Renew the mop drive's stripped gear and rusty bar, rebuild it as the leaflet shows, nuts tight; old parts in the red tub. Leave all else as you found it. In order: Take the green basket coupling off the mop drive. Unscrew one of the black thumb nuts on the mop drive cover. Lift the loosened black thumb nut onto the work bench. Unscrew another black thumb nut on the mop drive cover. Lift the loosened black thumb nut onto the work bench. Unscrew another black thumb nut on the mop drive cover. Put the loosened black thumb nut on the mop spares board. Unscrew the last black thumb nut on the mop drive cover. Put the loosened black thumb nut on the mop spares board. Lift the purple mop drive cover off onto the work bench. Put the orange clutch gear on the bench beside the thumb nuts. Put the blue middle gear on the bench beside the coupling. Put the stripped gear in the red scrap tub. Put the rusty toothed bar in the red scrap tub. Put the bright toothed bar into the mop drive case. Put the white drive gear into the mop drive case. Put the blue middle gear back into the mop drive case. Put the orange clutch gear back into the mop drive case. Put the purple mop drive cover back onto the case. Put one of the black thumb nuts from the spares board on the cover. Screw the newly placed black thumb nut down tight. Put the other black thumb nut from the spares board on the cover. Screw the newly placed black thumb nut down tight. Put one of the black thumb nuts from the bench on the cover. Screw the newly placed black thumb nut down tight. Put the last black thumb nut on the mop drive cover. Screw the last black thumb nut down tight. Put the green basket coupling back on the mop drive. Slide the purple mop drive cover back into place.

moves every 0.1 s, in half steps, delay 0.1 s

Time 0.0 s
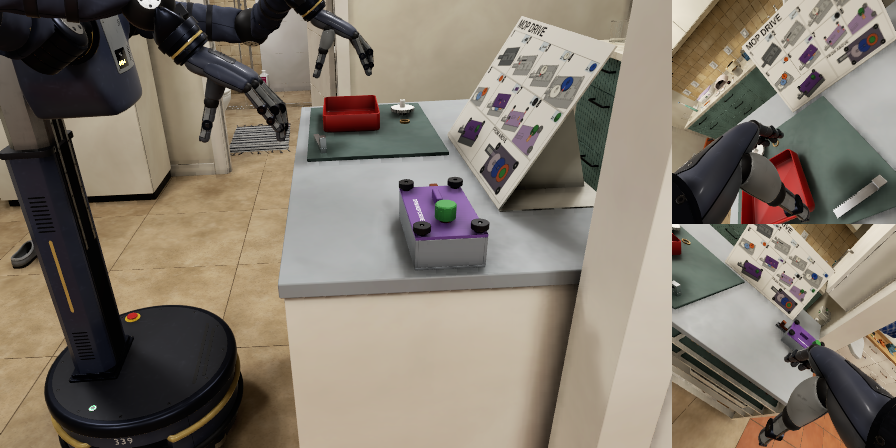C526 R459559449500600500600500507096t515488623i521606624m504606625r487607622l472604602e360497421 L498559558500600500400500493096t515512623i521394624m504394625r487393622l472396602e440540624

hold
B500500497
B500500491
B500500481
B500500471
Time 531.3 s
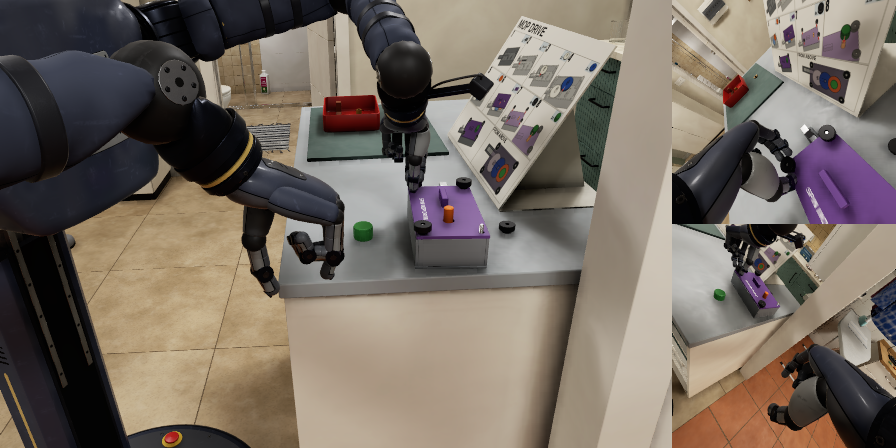C526 R486568358500600500590500543027t515517624i515575625m506543574r490541566l479539559e412518286 L526582450500600500484500401022t515472624i524435625m506435626r490460566l479461559e502510498

L500500500500502500500t500497500i500505500m500505500
Lt500496500i500501500m500501499
L498500500500510500500t501497499i500502499m500503498
L498500500500548500500t501490497i499505498m500506497r500500498l500500498
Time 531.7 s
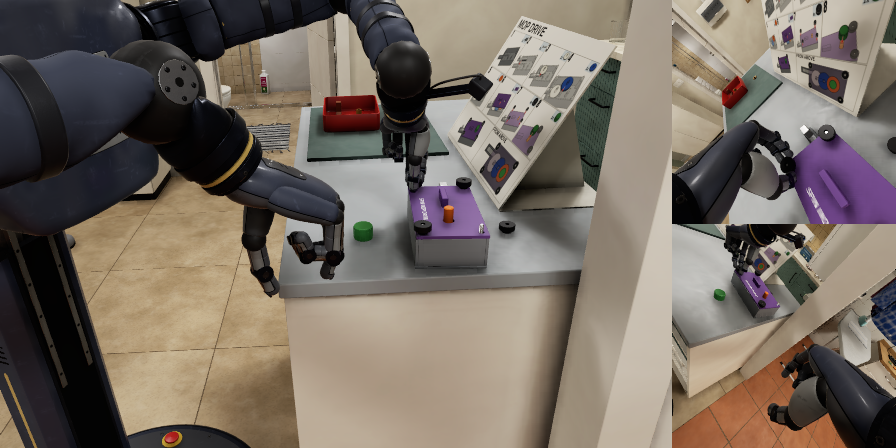C526 R486568358500600500590500543027t515517624i515575625m506543574r490541566l479539559e412518286 L526582450500600500480500402018t515470624i524438626m506437625r490460566l479461559e502510498

L500500502500588500500t501483495i498510497m500510497r500500497e478488544
L498498502500608500500t501482494i498510497m500510496l501500497
L498498502500612500500t501481494r500500497e455498580
L498500502500612500500i499510497r500500497l501499498
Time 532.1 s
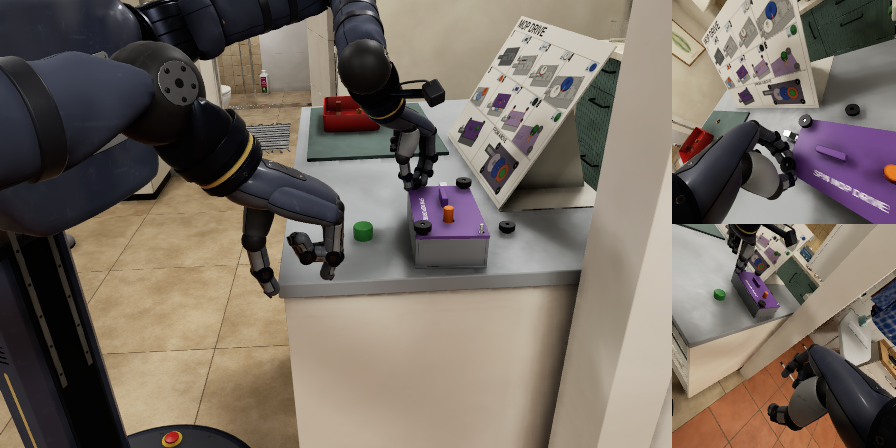C526 R486568358500600500590500543027t515517624i515575625m506543574r490541566l479539559e412518286 L526582451499600500418500442016t516469624i523439625m506439625r490460563l479461556e495509512

L498498502498610498500t500481494l501499498
L498498502498606498500r500500497l500500498e422532595
L498500502500602500500i498509497l500500498
L500498502500594500500
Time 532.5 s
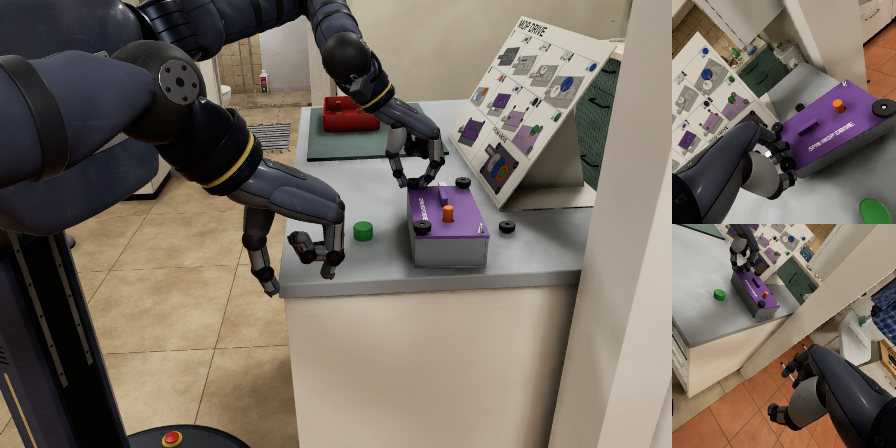C526 R486568358500600500590500543027t515517624i515575625m506543574r490541566l479539559e412518286 L526582451500600501402499520015t516469624i524439625m506439625r490460560l479460554e480515531

L500498502498582500500r500499497l500499498
L502498502498576500500
L502498502498574500500
L502498502498570500500
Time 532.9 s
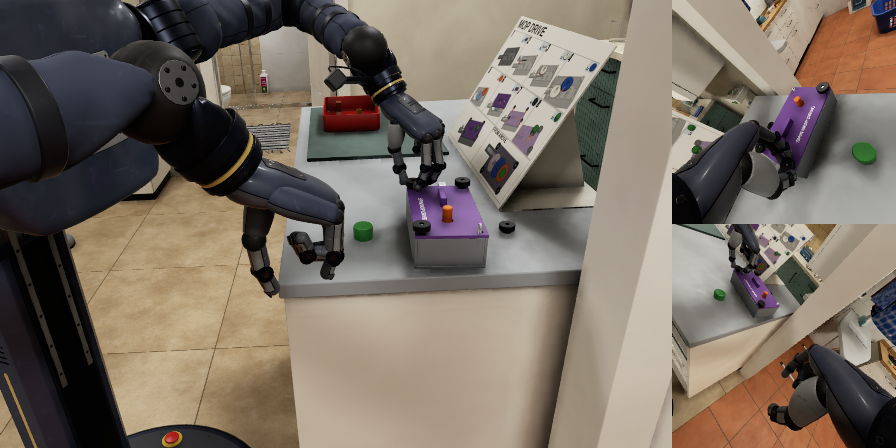C526 R486568358500600500590500543027t515517624i515575625m506543574r490541566l479539559e412518286 L525582451500600501431499572015t516469624i524439625m506439625r490459557l479459552e472520538

L502498502498570500500t499482494r500499499l500499499e504508498
L504498502498572500500e515512491
L502498500498574502500e529516482
L502498500500576502500r499498499
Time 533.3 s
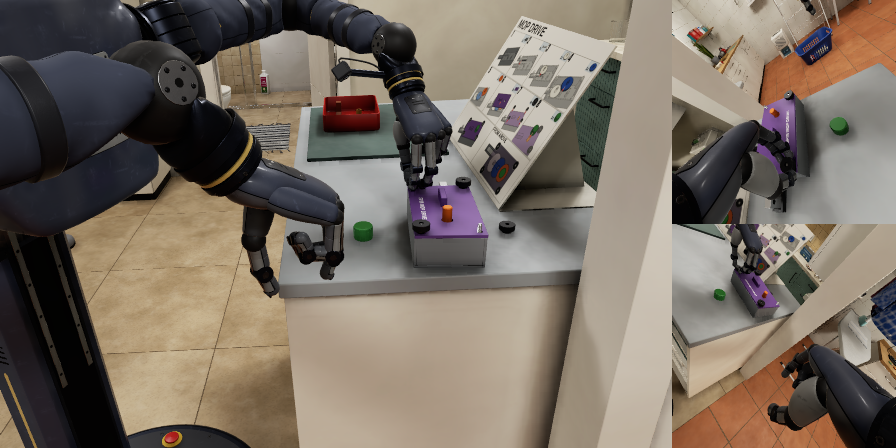C526 R486568358500600500590500543027t515517624i515575625m506543574r490541566l479539559e412518286 L526582451501600501479500598015t515469624i524440625m506438625r490458556l478458551e475522536

L502498500500588502500e551512462
L502498498500602500500
L500500496498610500500
L500498496500610502500e568498424
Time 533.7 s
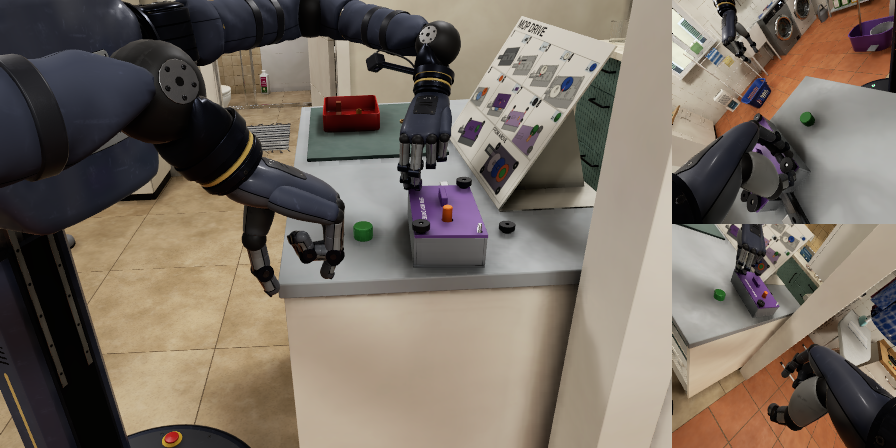C526 R486568358500600500590500543027t515517624i515575625m506543574r490541566l479539559e412518286 L526582451501600500551500586015t515469624i524440625m506438625r490457556l478458551e487524526

L500498498500574502500
L500498498500530500500
hold
hold
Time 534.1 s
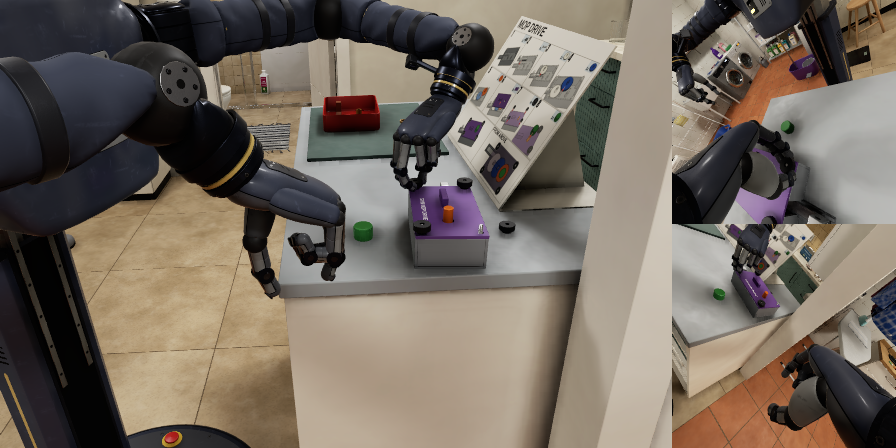C526 R486568358500600500590500543027t515517624i515575625m506543574r490541566l479539559e412518286 L526582451500600499577500564015t515469624i524440625m506438625r490457556l478458551e493524519

hold
hold
hold
L500496500
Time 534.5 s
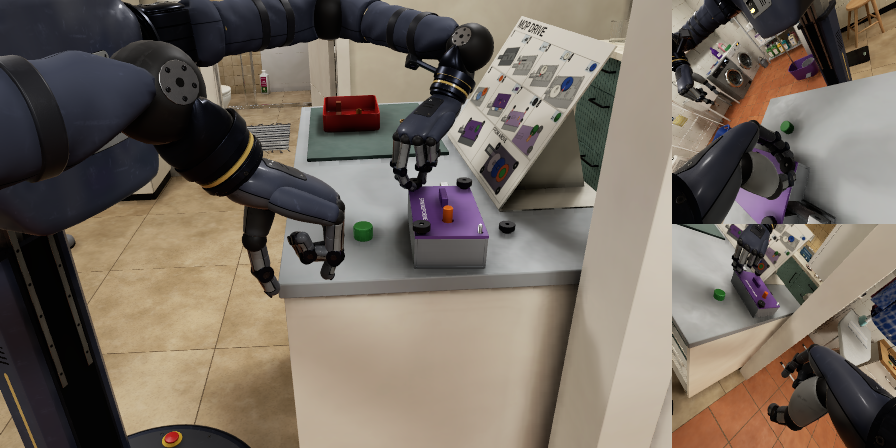C526 R486568358500600500590500543027t515517624i515575625m506543574r490541566l479539559e412518286 L526582451500600500576500565015t515469624i524440625m506438625r490457556l478458551e493524519

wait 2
Lt501484495i499507497m499508497
L500496500500498500500t500493498i499503499m500503499
L500496500500496500500t500501500i500499500m500499500
L498498500500488500500t500502500i500498500m500498500
L498498500500450500500t500503500i500497500m500497500
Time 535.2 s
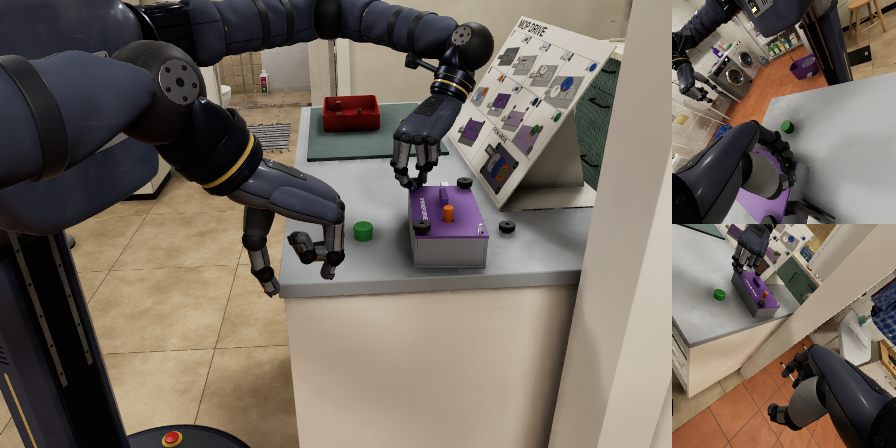C526 R486568358500600500590500543027t515517624i515575625m506543574r490541566l479539559e412518286 L526582451500600500575500567018t514471624i524438625m506437626r490457556l478458551e492524519

L498498500500412500500t500504500i500496500m500497500e449498558
L498500502500394500500t500506500i500493500m500494500r500502504l500501503
L498500502500394500500t501504500i500494500
L498500500498404500500r500502507l501502506
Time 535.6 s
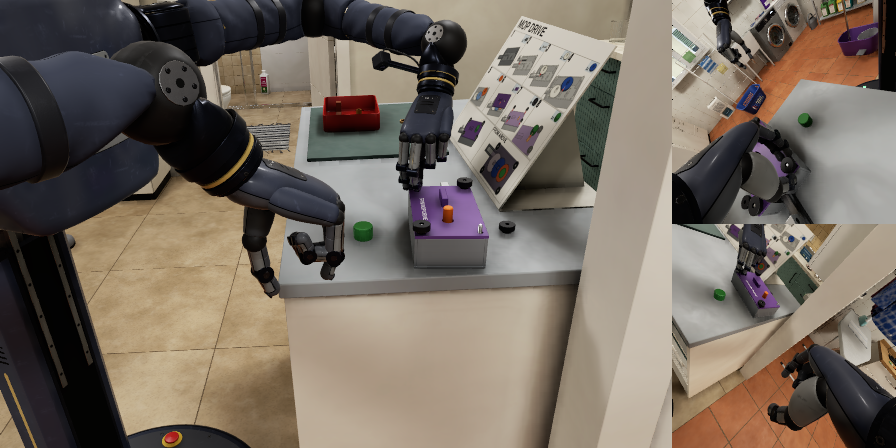C526 R486568358500600500590500543027t515517624i515575625m506543574r490541566l479539559e412518286 L526582451500600501528499596026t514475624i524434625m506433626r490457556l478459551e483524529

L500498498498416498500r500500504
L500500498500422500500r500500504l500500503
L498500498500424500500l500500502
L498500500500424500500r500500502l500500502
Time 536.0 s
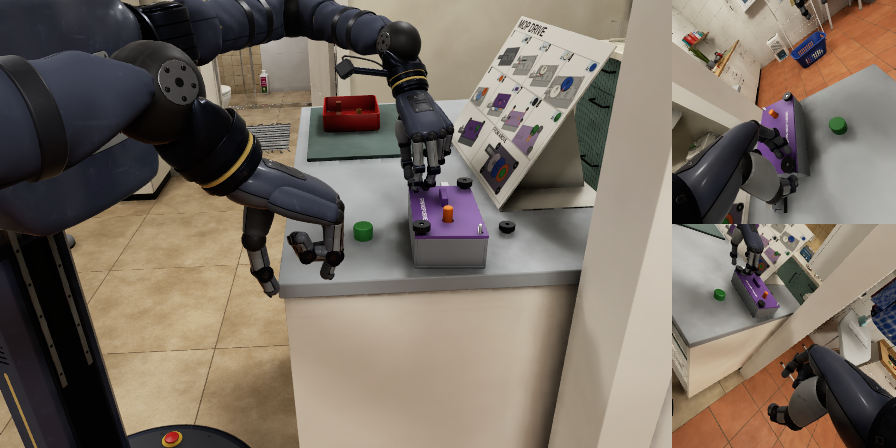C526 R486568358500600500590500543027t515517624i515575625m506543574r490541566l479539559e412518286 L526582451500600501456499590032t515477624i524430625m506430626r490459563l478460557e472525538

L498500500500424500500r500500502e498492498
L500500498500422500500
L502498498500420498500r500501501
L502500498500414500500
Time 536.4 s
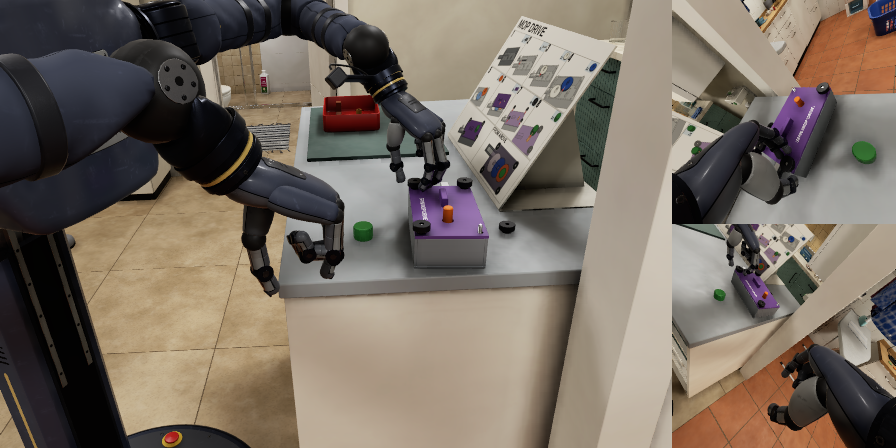C526 R486568358500600500590500543027t515517624i515575625m506543574r490541566l479539559e412517286 L526582451500600500414500551032t515477624i524430625m506430626r490459565l478460559e474523537

L502500498500404500500
L502500498500396500500
L502500498502392500500e583488413
L502500500502390502500
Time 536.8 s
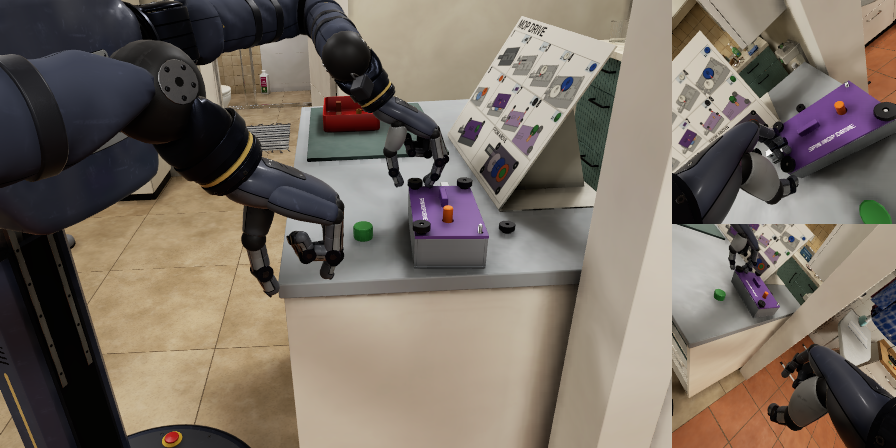C526 R486568358500600500590500543027t515517624i515575625m506543574r490541566l479539559e412518286 L526582450500600498402500479032t515477624i524430625m506430626r490460566l478460559e489522523

L502500498502390502500e566488406
L500502498502392502500e554466405
L500500500502392502500e540444408
L500498500502408502500e524442428
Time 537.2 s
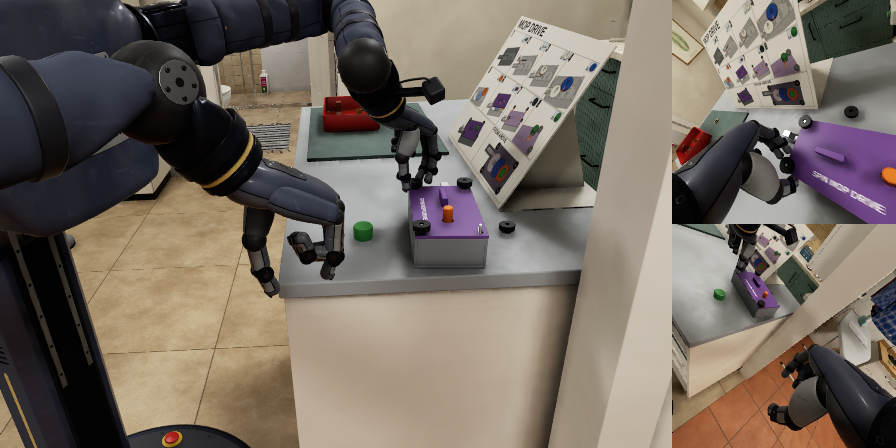C526 R486568358500600500590500543027t515517624i515575625m506543574r490541566l479539559e412518286 L526582450501600499440499420032t515477624i524430625m506430626r490460566l478460559e499518508

L498498500502442502500e512460453
L498498500500472502500e504476478
L500500502500490502500
hold
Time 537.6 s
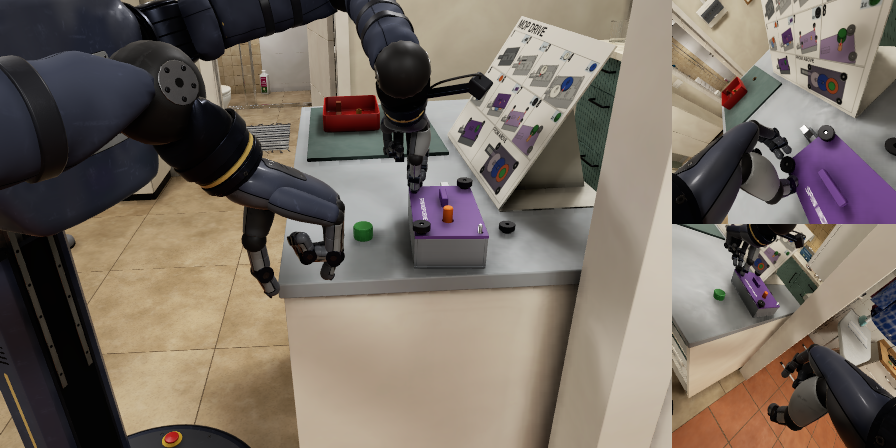C526 R486568358500600500590500543027t515517624i515575625m506543574r490541566l479539559e412518286 L526582450501600500484500401032t515477624i524430625m506430626r490460566l478460559e502509498

hold
hold
hold
Lt500497500i500504500m500505500
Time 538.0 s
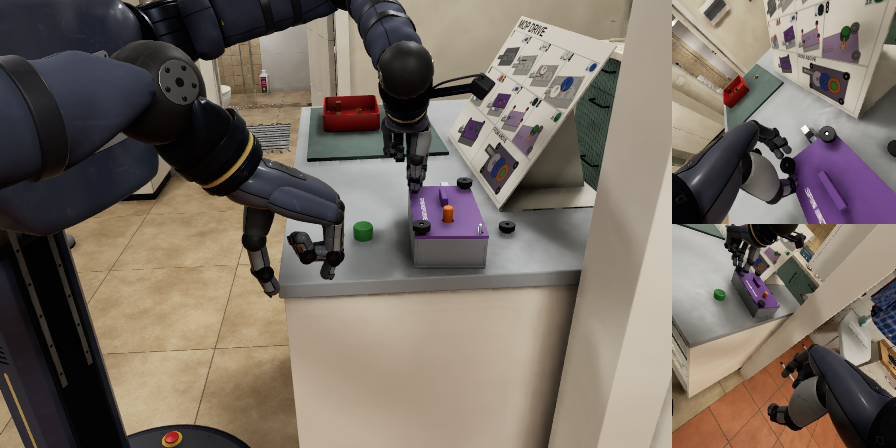C526 R486568358500600500590500543027t515517624i515575625m506543574r490541566l479539559e412518286 L526582450500600500485500401032t515477624i524430625m506430626r490460566l478460559e502509497

Lt500496500i500505500m500506500
L500500500500502500500t500496500m500506500
Lt500496500i500505500m500506499
Lt500497500i500505500m500506499
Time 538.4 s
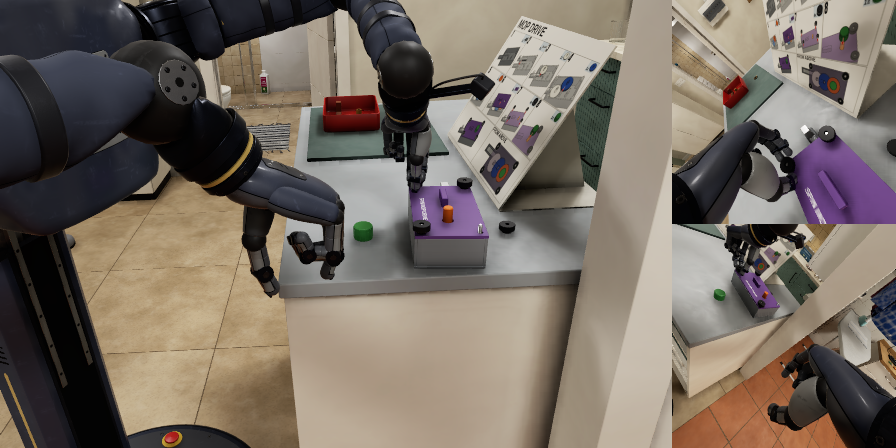C526 R486568358500600500590500543027t515517624i515575625m506543574r490541566l479539559e412518286 L526582450500600500484500401023t515473624i524435625m506436626r490460566l478460559e502509497

L500498500500502500500t500497500i500505500m500501499
Lt500496500i500505500
L500500498500510500500t500499500i499501500m500502500
L498500498500546500500t500493498i499504498m500506498r500500499
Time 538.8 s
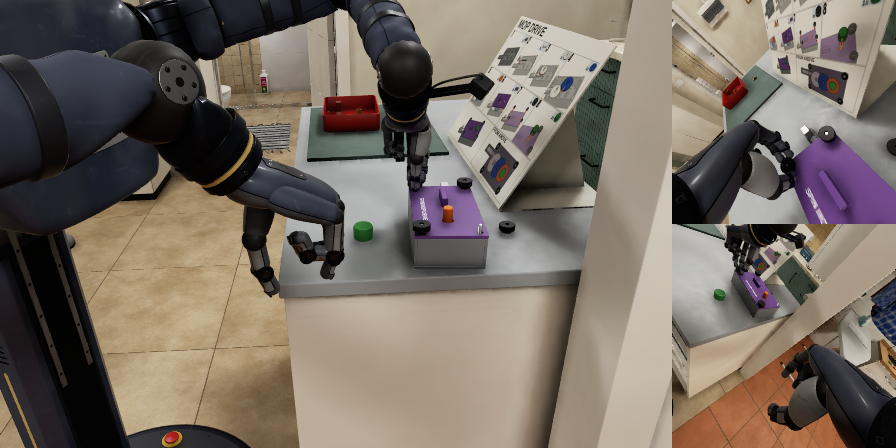C526 R486568358500600500590500543027t515517624i515575625m506543574r490541566l479539559e412518286 L527582450500600500480500402018t515471624i524438626m506437625r490460566l478460559e502509498

L498500500500586500500t501488496i498507497m500508497r500500497l501500497e478490548
L498500502500604500500t501486496i499508497m500508497
L498498502500608500500t501484495i499508498m499508497r500500497e457498580
L498498502500608500500t500483494i499508497r500500497l501499498
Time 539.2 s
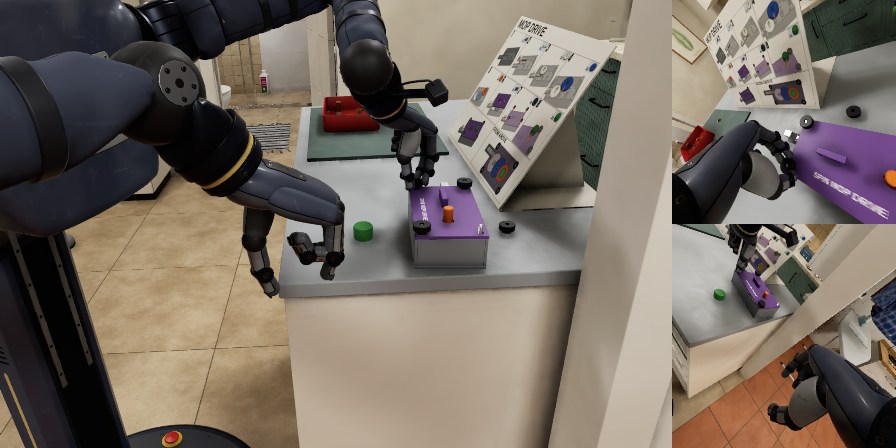C526 R486568358500600500590500543027t515517624i515575625m506543574r490541566l479539559e412518286 L526582450500600500420500440016t517470624i524440625m506439625r490460563l479460556e496508511

L498500502498608500500t500482494i498509497m499509496l501499498e432540604
L498500502498606500500t500481494i498510497m500510496r500500497l500500498
L498498504500602498500t500482494r500499497l500500498
L500498504500594498500
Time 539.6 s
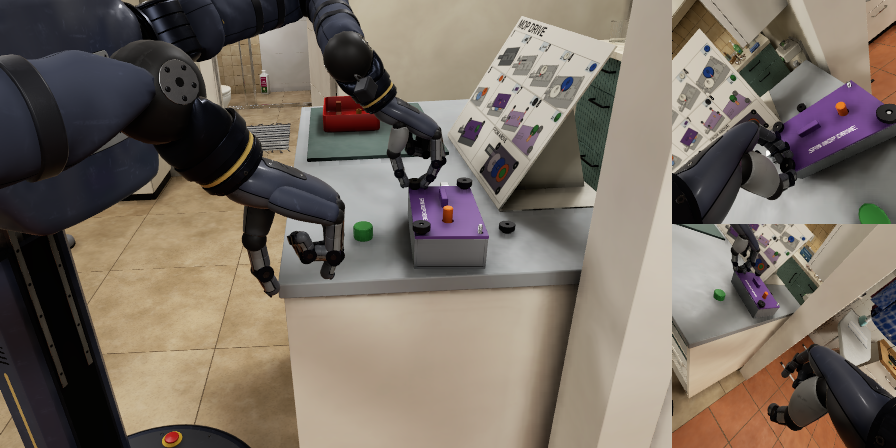C526 R486568358500600500590500543027t515517624i515575625m506543574r490541566l479539559e412518286 L526582450500600501401500516015t516469624i524440625m506439625r490460559l479460554e481516531

L500500502498586500500t499482494r500499497l500499498
L500500502498580500500
L502498502498574500500
L502498502498570502500i498509497r500499499l500499499
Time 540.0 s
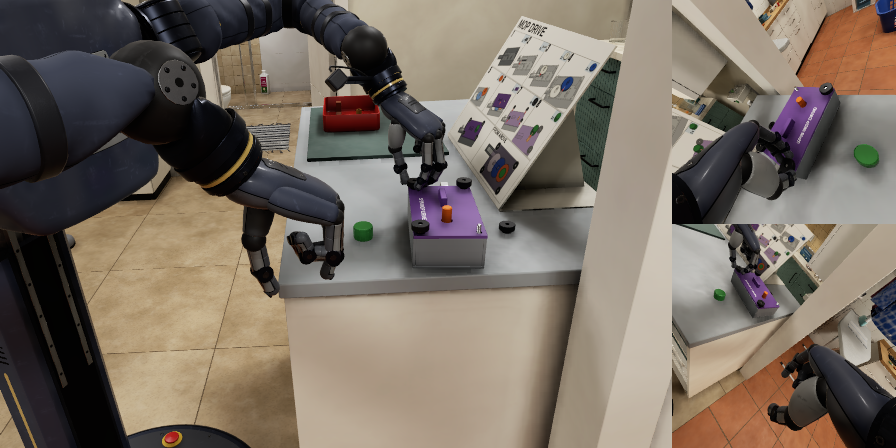C526 R486568358500600500590500543027t515517624i515575625m506543574r490541566l479539559e412518286 L526582451500600501429499571015t516469624i524440625m506439625r490459557l478459552e472520538

L502500502498570502500
L504500502498570500500
L504498502498572500500e525512484
L502498500500578500500e536520475
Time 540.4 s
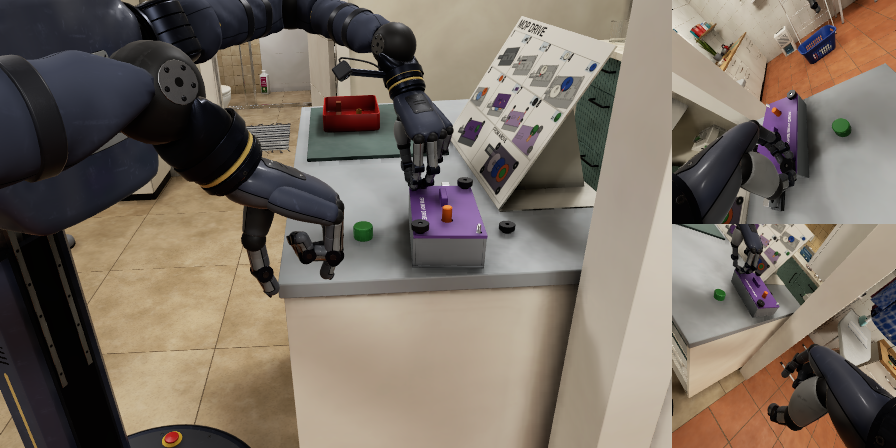C526 R486568358500600500590500543027t515517624i515575625m506543574r490541566l479539559e412518286 L526582451501600500476500597015t515469624i524440625m506439625r490458556l478458551e475521536

L502500500500592502500
L502498498500594502500
L500498496498566502500
L500498498498534502500
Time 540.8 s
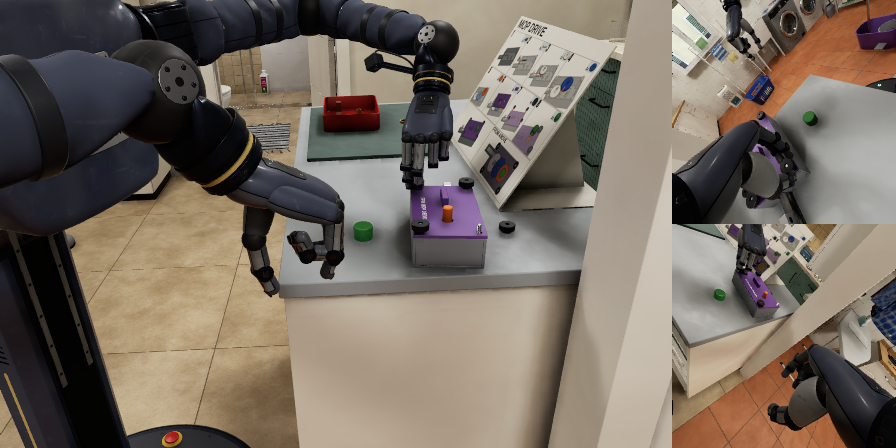C526 R486568358500600500590500543027t515517624i515575625m506543574r490541566l479539559e412518286 L527582451500600500536500593015t516470624i523440625m506439625r490458556l478458551e484523528

L498498500500514500500t500483495i499508497m500508497r500499499
Lt499486496i499507498
Lt499484495i499508497
Lt500481494m499510496
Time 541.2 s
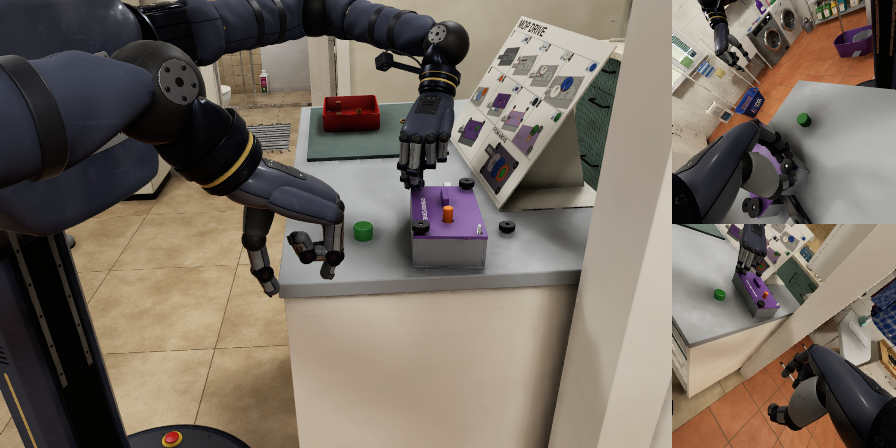C526 R486568358500600500590500543027t515517624i515575625m506543574r490541566l479539559e412518286 L527582451500600500542500591015t515470624i524440625m506439625r490457556l478458551e486523527

hold
L500498500500502500500
Lm500509496
Lt499487496i499505498m500507497
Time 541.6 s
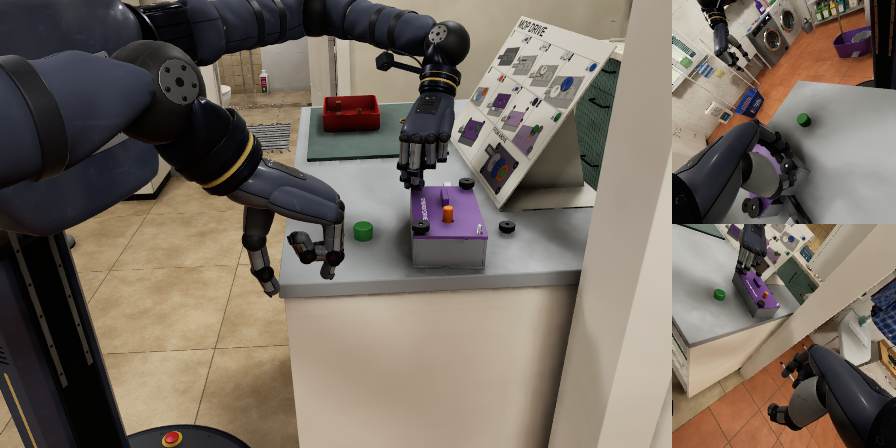C526 R486568358500600500590500543027t515517624i515575625m506543574r490541566l479539559e412518286 L527582451500600500543500590015t515470624i524440625m506439625r490457556l478458551e486523527

L500498500500504500500i499506498
L500498500500516500500t499484495i498507498m500508497
L500498500500522500500t500482494i498508497m500509496
L500498498500516500500t500481494i498509497m500510496
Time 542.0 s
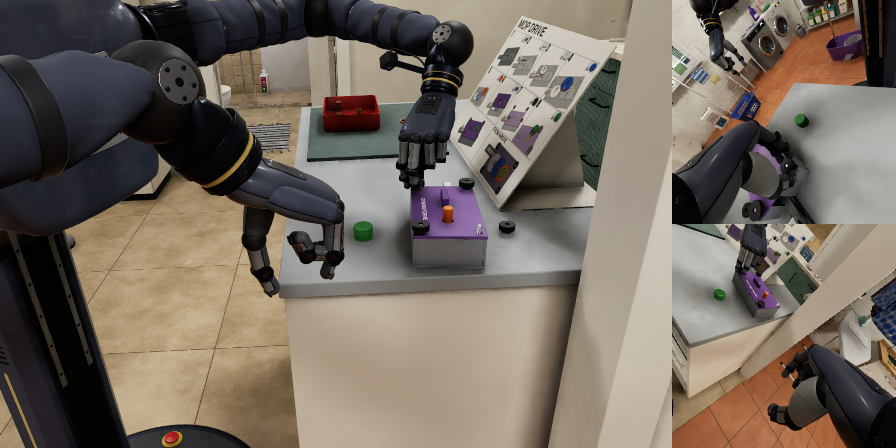C526 R486568358500600500590500543027t515517624i515575625m506543574r490541566l479539559e412518286 L527582451500600499551500586015t515470624i524440625m506439626r490457556l478458551e487523525

hold
L498498500
Lt499481493m500509496
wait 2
L498498500500514500500
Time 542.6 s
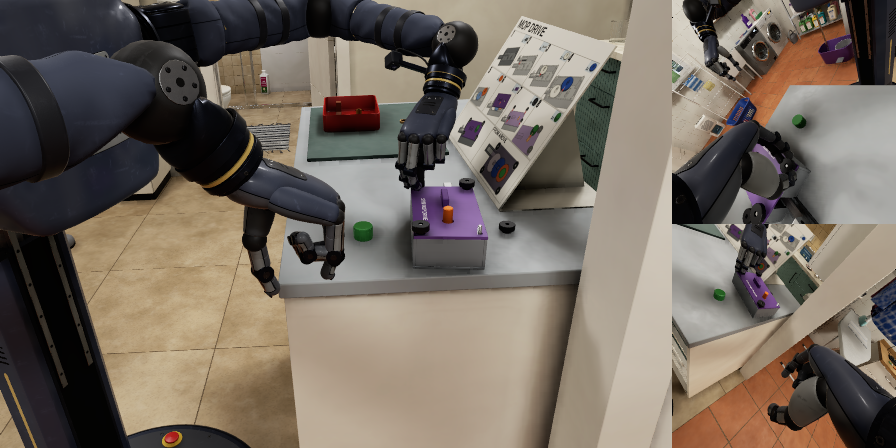C526 R486568358500600500590500543027t515517624i515575625m506543574r490541566l479539559e412518286 L527582451500600499553500585015t516469624i524440625m506439625r490457556l478458551e488523524

L498498500500526500500
L500498498502520500500
L500498498502508500500
Lt497481494
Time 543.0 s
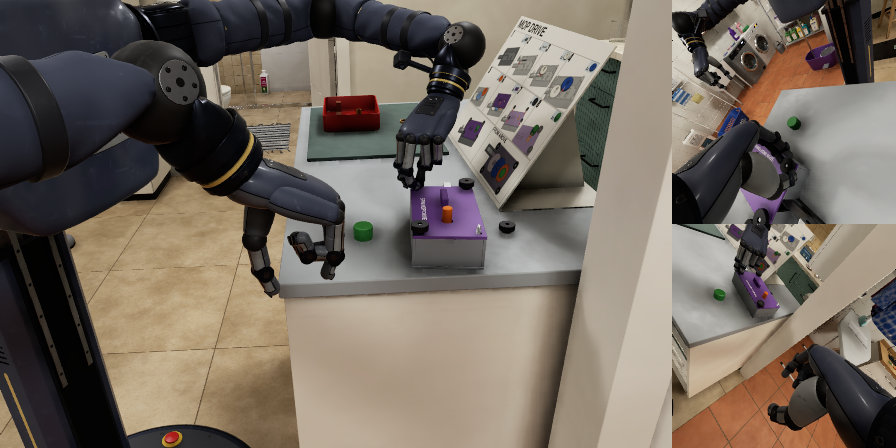C526 R486568358500600500590500543027t515517624i515575625m506543574r490541566l479539559e412518286 L527582451500600500564500577015t517470624i524440625m506439625r490457556l478458551e490524522

L500498500500502500500
hold
hold
L500498500500514500500
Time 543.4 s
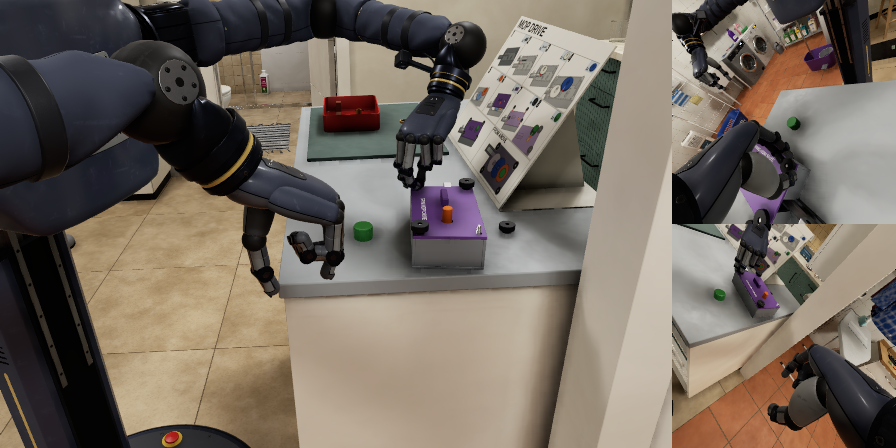C526 R486568358500600500590500543027t515517624i515575625m506543574r490541566l479539559e412518286 L527582451500600500564500577015t516470624i524440625m506439625r490457556l478458551e490524521

L500498500500524500500e513494483
L500498498500518500500
L498498498500508500500
L498498500500504500500
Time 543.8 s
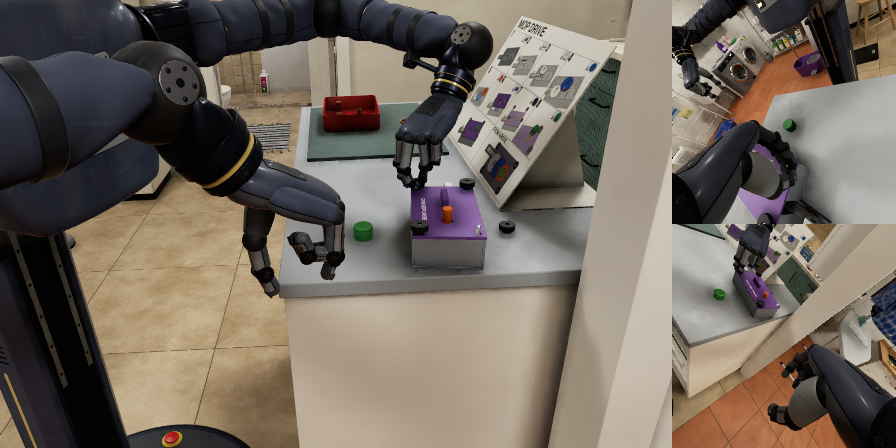C526 R486568358500600500590500543027t515517624i515575625m506543574r490541566l479539559e412518286 L527582451500600500573500568016t516470624i524440625m506439625r490457556l478458551e492523519

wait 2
Lt497485495i499507498m500507497
L498498500500500500500t499495499i500502499m500502499
L498498500500496500500t500501500i500499500m500499500
L498498500500488500500t500502500i500498500m500498500
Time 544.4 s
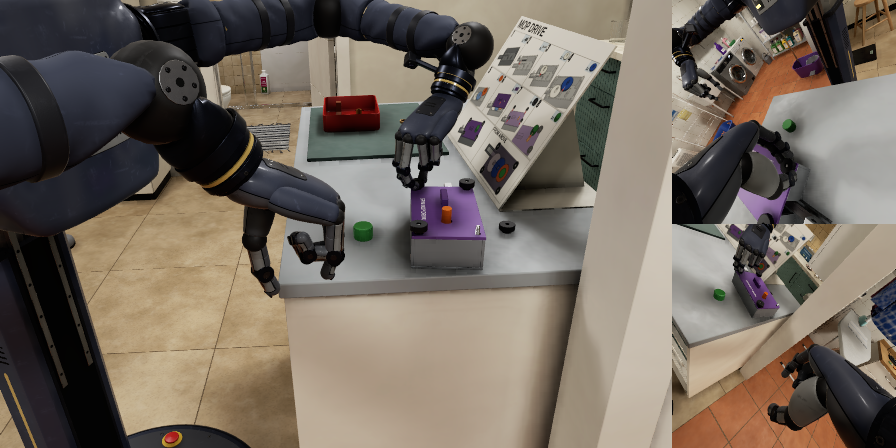C526 R486568358500600500590500543027t515517624i515575625m506543574r490541566l479539559e412518286 L527582451500600500573500568017t516471624i524439625m506439625r490457556l478458551e492523519

L498500500500450500500t500503500i500497500m500497500
L500500502500408500500t500504500i500496500m500496500
L500500504500394500500t499506500i500492500m500492500r500502504l501502502e433498568
L498498502500396500500t499503500m500494500r500501503l500501503
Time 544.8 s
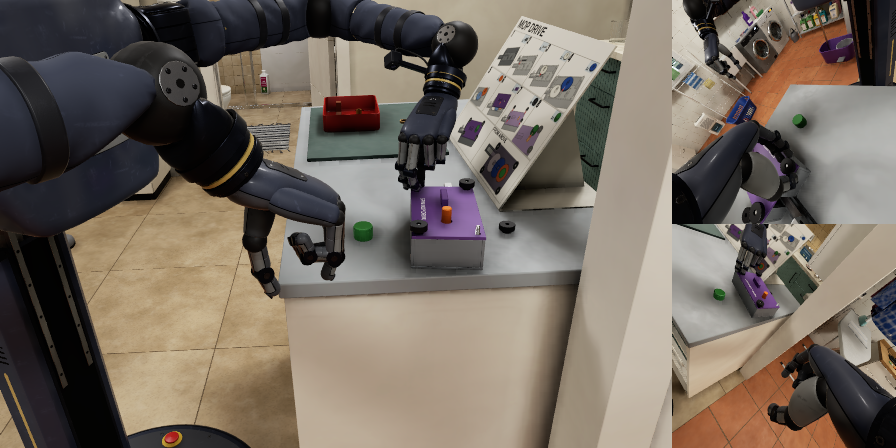C526 R486568358500600500590500543027t515517624i515575625m506543574r490541566l479539559e412518286 L527582451500600501533499594025t516475624i524436625m506434626r490457556l478458551e483523530

L500498500498406498500r500502507l501502506
L500500498498416498500r500501504l500501503
L500498498498422500500l501502503
L500498500500426500500r500500502l500501503
